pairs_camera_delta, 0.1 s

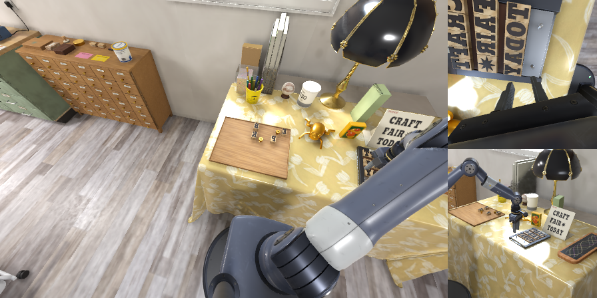R 654 103 753, 1 56 83, 5 83 -56, 36. Base. Camera 751, 0 -56 -83

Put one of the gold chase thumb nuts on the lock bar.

position x=-53 y=-34 z=+24 rotation rx=-0.1 ry=-12.9 rz=-19.1 | base forward=+0 left=+0 turn_left=+0.0
